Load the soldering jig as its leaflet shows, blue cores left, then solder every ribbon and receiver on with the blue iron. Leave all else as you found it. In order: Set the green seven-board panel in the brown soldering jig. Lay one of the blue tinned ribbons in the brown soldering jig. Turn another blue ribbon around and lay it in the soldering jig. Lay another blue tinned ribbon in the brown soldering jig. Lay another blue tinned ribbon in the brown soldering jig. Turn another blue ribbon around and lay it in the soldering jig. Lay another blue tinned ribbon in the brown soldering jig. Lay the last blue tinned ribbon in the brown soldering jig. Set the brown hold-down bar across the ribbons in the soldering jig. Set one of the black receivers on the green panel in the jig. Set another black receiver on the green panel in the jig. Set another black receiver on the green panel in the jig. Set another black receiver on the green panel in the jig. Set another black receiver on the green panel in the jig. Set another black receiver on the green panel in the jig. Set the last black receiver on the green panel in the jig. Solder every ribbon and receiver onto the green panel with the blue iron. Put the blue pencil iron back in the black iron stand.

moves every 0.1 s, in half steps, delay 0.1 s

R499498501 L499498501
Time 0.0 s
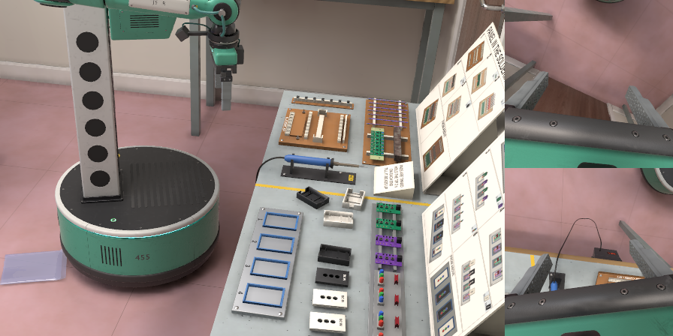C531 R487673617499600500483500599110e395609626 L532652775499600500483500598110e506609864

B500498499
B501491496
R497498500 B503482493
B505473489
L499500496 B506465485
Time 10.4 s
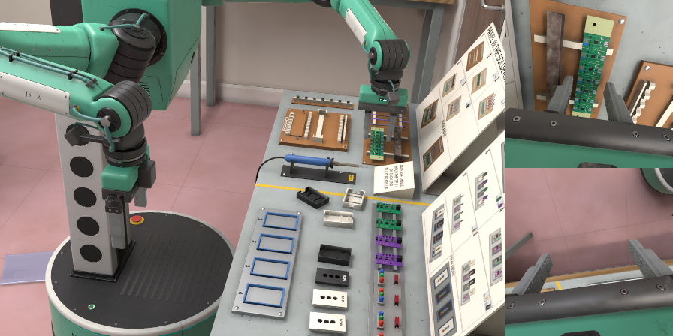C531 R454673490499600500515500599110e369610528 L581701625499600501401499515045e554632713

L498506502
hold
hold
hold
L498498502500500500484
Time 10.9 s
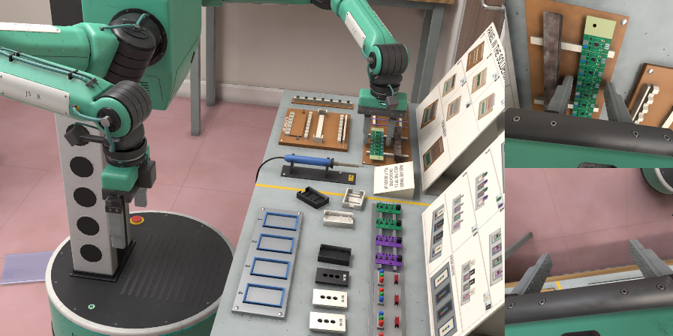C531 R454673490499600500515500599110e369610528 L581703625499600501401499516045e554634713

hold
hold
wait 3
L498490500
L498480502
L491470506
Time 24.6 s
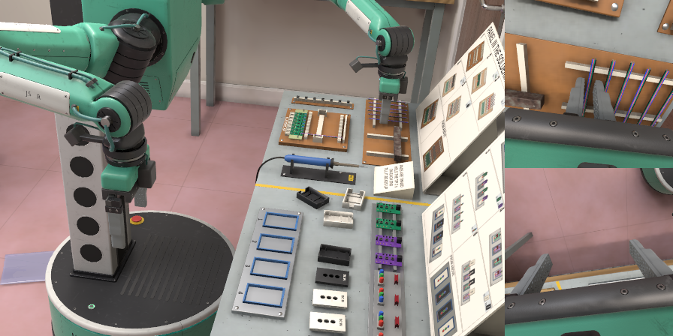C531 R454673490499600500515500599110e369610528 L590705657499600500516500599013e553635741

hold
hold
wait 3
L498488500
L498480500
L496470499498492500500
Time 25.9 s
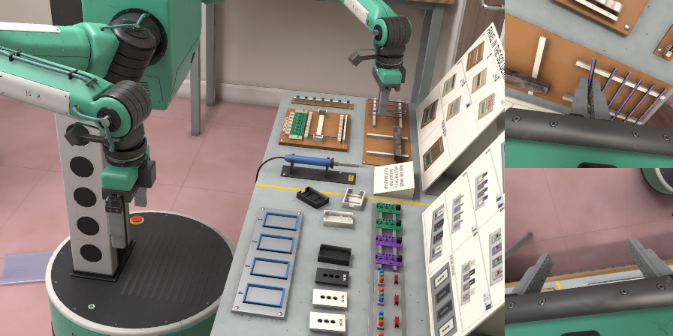C531 R454673490499600500515500599110e369610528 L586697654499600500479500598005e553631741

L457498478498402500500
L455498478500400500500
L457500478498400500500
L457500476498400500500
L457498476498400500500
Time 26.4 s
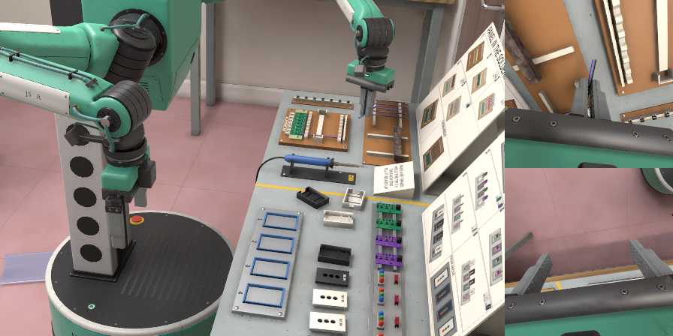C531 R454673490499600500515500599110e369610528 L575697648500600499411501545005e553629738

L457498478500402500500e502486479
L457498478498402502500e502484477
L455498478498400502500
L455500478498402502500
L457498478500402500500
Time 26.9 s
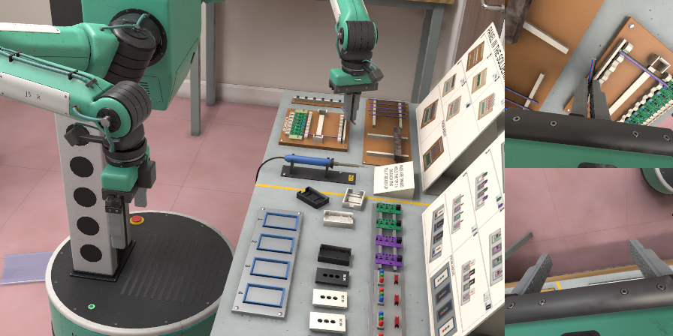C531 R454673490499600500515500599110e369610528 L563697641500600500409500458005e553625732

L457498476500400500500
L457498478500404500500
L462502481498416502500e501492475
L471508485498432502500e500492482
L480514492498454500500e501500484
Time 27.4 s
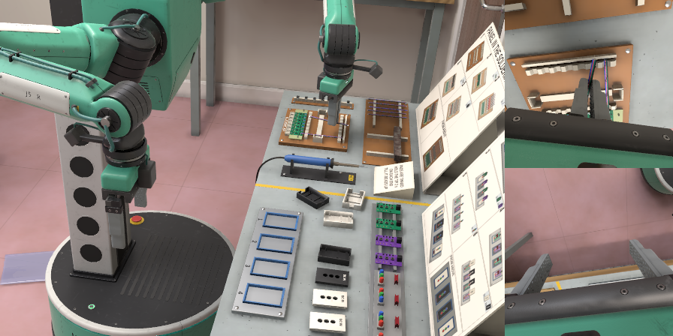C531 R454673490499600500515500599110e369610528 L554697636500600500463500407005e554624727

L487518496500476500500
L496514499500492500500
L498510502
L498504502
L498500502
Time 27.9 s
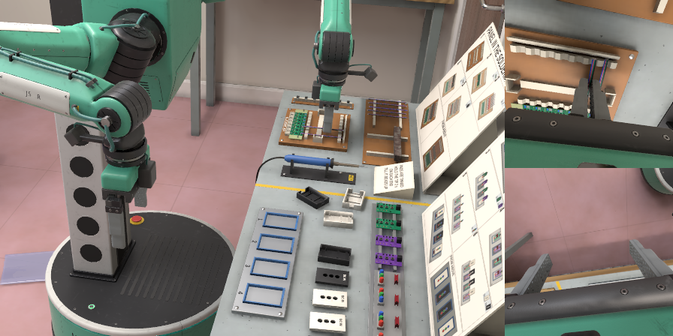C531 R454673490499600500515500599110e369610528 L551701635499600500484500401005e554624725

hold
hold
L500504502500498500500
L500510502
L498512502
L498508502
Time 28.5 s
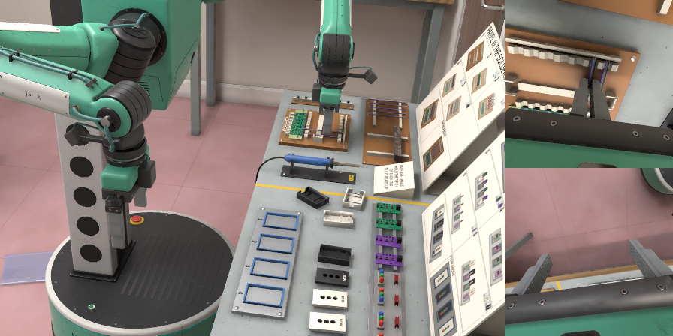C531 R454673490499600500515500599110e369610528 L551703634499600500485500401005e554625725

hold
hold
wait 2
L498498502500500500504
hold
hold
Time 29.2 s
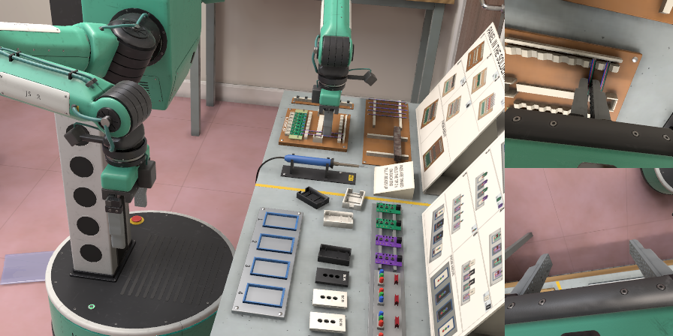C531 R454673490499600500515500599110e369610528 L551703635499600500485500401008e554626725

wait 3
L498490500
L500480502
L507470507
L519468515500500500506
L549474533
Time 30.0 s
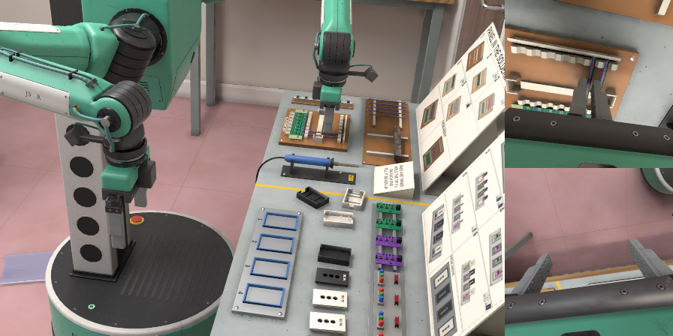C531 R454673490499600500515500599110e369610528 L552700635499600500485500401008e554624726

L577484550
L601494566
L610498570
L614498571
L607498569500500498500
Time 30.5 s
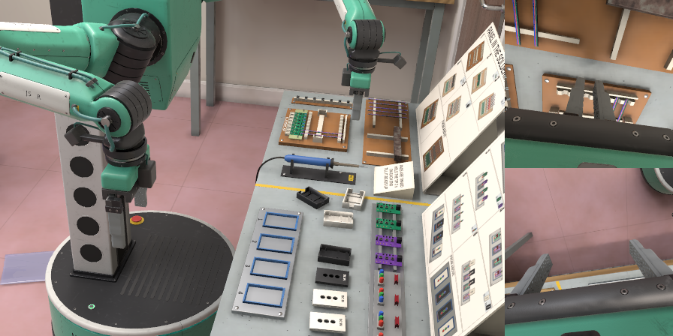C531 R454673490499600500515500599110e369610528 L576697649498600500485500401014e552625739

L593504559
L577510550
L549516531
L526518517
L507514507
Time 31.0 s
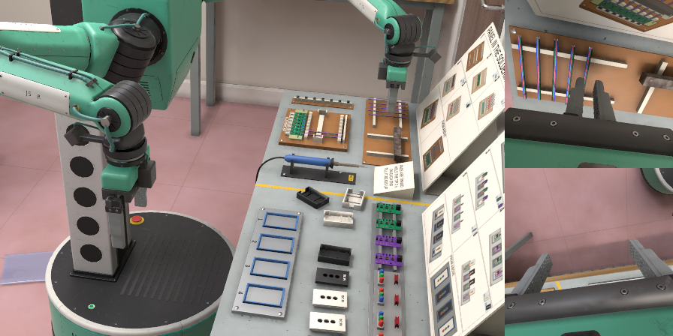C531 R454673490499600500515500599110e369610528 L595699661499600500485500401014e552628742

L500510502
hold
hold
hold
L498504502
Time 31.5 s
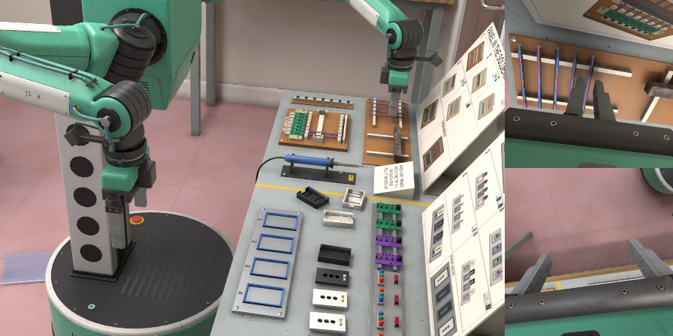C531 R454673490499600500515500599110e369610528 L597702662499600500485500401014e552630742

L498512502
L496514503
L498508502
L498502502
hold
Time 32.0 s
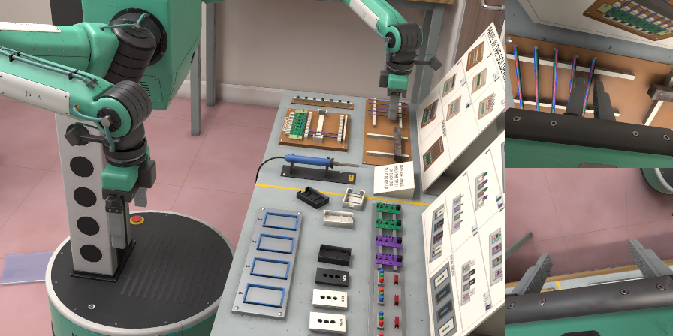C531 R454673490499600500515500599110e369610528 L596704662499600500485500401014e552631742

L498498500500500500493
hold
hold
L498498502
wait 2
L498490502
L498480500
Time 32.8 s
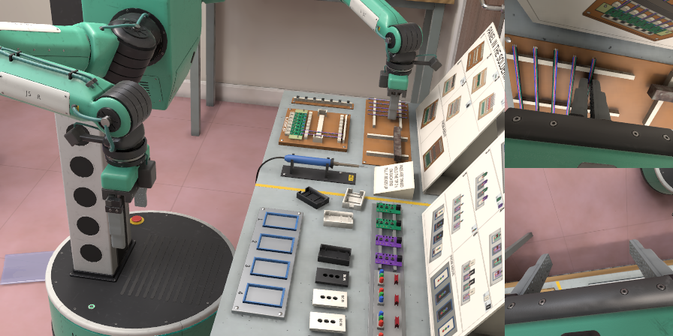C531 R454673490499600500515500599110e369610528 L596704662499600500485500401005e552631742

L491470498e499478496
L478468492
L448472475
L419478461
L396486449
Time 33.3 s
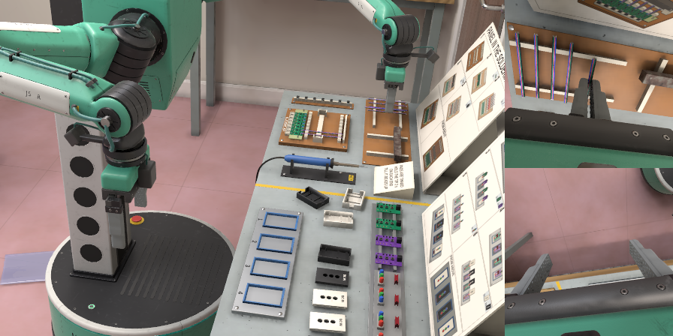C531 R454673490499600500515500599110e369610528 L592698659499600500485500401005e552626742

L390494446
L387498443
L389500444
L401502452
L421506462
